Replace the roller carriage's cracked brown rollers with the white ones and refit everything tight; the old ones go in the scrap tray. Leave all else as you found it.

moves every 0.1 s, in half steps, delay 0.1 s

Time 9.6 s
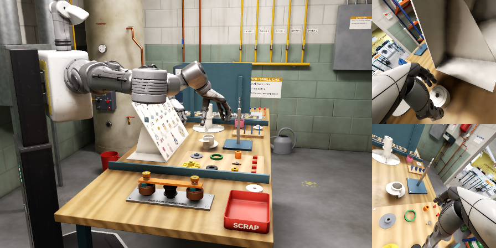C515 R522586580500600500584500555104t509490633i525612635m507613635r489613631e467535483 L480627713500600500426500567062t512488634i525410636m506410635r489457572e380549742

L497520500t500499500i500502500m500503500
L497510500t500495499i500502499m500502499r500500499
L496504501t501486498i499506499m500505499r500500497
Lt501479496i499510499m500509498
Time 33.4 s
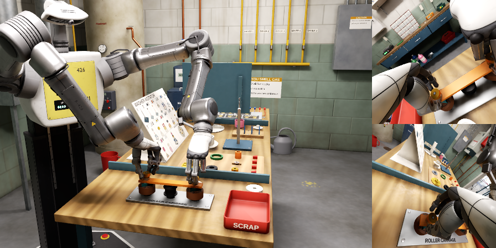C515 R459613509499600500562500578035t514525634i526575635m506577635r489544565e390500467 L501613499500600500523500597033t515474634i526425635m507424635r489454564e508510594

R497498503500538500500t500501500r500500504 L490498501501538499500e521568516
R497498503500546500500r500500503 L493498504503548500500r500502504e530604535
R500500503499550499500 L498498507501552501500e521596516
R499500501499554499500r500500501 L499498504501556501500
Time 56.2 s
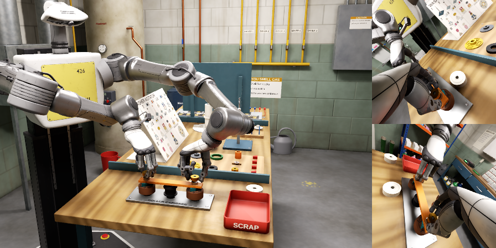C515 R460612509500600501549501413026t515529635i526571635m506571636r489543571e393535463 L501613499499600499582500443026t515471634i525429635m507428635r489456571e493539559

Rt500504499i500499500m500498499 Lt501497500i500499500m500505500
R500500503499502501500t501512496i499495498m500494497r500500498 Lt500501500i501500500m500501500
Rt502521493i498491497m500489495r500500497 Lt501491498i500505499m500503498r500500499
R499498501t502524491i498489496m500487494r500500497 Lt501485496i499508498m499506497r500500497
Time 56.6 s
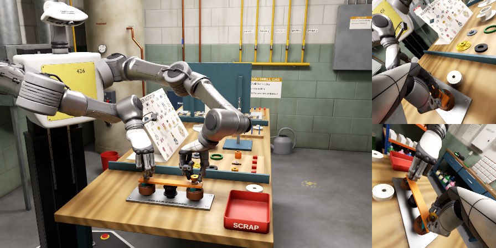C515 R460612509500600500540500409020t516532634i525568635m507569635r489544570e397536466 L501612499500600500576500435023t515470634i526430635m507431636r489457571e489539554

R499498501500472500500t501520494i499492498m499489496r500500497 L497498503499472499500t501489497i499505499m499505498
R499498501500430500500t501516495i499493498m499490496r500500497e455478462 L497498503499430499500t501488497i499506498m500505498r500500497
R497496500500402500500t501516495r500500497 L496498504500402500500t501486496i499508498m500506498r500500497
R497496500501392499500t501519494i499493498m500490496r500500497e418474443 L497498506499392501500t501484495i498509497m500507497r500500497
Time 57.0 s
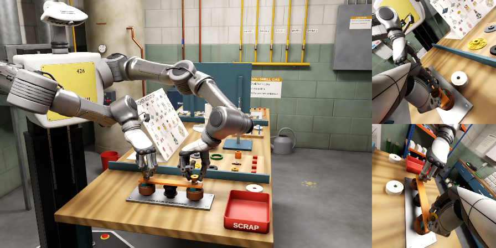C515 R460613509499600500567500426019t516533634i525567635m506569635r489544566e393534463 L501612499501600500593499462020t516468634i526431635m507432634r489457568e493538559

R497498500501390499500t501522493i499492498m500489496r500501497e416472447 L497498506499390501500t501481493i498509497m500508497r500500497e559478602
R497496500501390499500t502525491i499491497m500488495r500501497 L497496506499390501500t502478493i498510497r500499497
R497498500501390499500t502524491e450452476 L496496504497390503500t502476492m500508497r500499497
R497498500503390500500t501524492r500501498 L496496504496390501500t502477492r500499497
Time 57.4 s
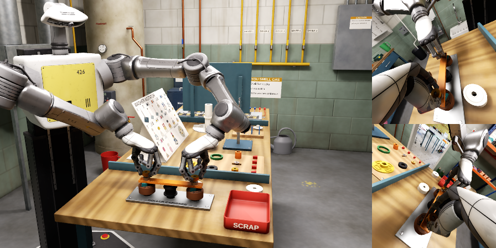C515 R459613509499600499600501496018t516533634i525567635m506568635r489545562e378528453 L501612499501600501592498539019t516468634i525432635m507433634r489456564e505532580

R497498500503390500500t501524491 L496496504497390500500t501476492
R499498501504390499500t501524491r500501499 L494496503499390501500t501477492r500499498
R501498501503392497500t501524491r500501499e616368627 L491498503499390501500t501477492i499511497
R503494497501394499500t501523492i499493498m500489496e622414635 L490498501497390500500t501478492i499510497r499499499
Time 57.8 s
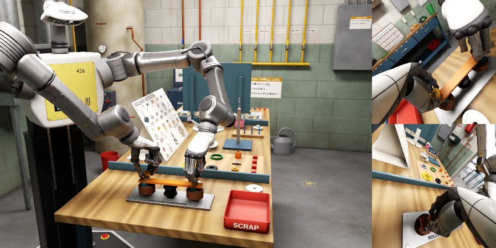C515 R459613509500600500573500569018t516532634i525565634m506567634r489546561e382507459 L501612499500600502537498593019t516468634i525432635m507433634r489455561e510521595

R499494496500420503500t501513497i500498500m500496499e584472591 L493496501497420500500t500489497i499505499m500504499r500499500
R499496496500462503500t500502500i500501500m500501500r500499501 L493496501497462500500t500499500i499500500m500501500r500501501
R501498499500518500500t500501500i500501500m500501500e485514478 L490498498500518500500t500501500i499499500m500500499
R501498501500570500500t500500499m500501499 L492500500501570499500m500499500e543600553
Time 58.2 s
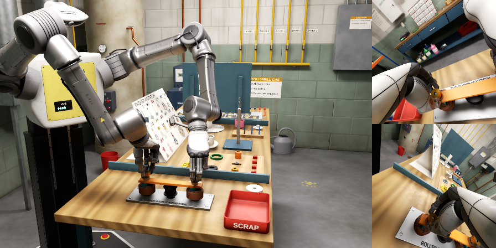C515 R459612509500600500536500593021t515531634i526566635m507569635r489546561e397496476 L501612499500600500493500600021t515470634i525432635m507432635r489455561e503503588

R501498504500600500500t500500499i500501499 L500500503501600499500t500499500i500498500
R497500503499608501500t500500499i499502500m500502500 L503498503500608500500t500500499i500498500m500499500
R493500498499608501500t500498499i500505500m500505500r500500501e416640406 L501498501499608501500t499504499i500495500m500495499r500500501
R493496496499610499500t500498500i500506501r500499505e450630445 L497498500499608501500t499504500m500494499r500501505
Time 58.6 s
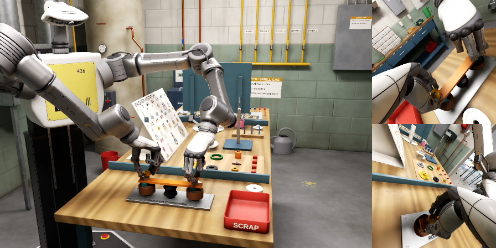C515 R460613510498600500588502548025t515528634i525568634m507570635r489545561e381508458 L501612499501600501559499581024t515471634i525430635m507430635r489455561e510523596

R499496499499610496500i500505501m500504501r500499506e497600486 L497498500501608501500i501496500m500495500r500501506
R500498503499610496500i500503501m500502501r500499506 L497498500501608501500m500498501r500501506
R501496504499608499500r500499505e562542530 L497496497500608500500r500500505
R499498504499608499500m500499500r500499504 L497498500501608499500t500499500m500499500r500500504
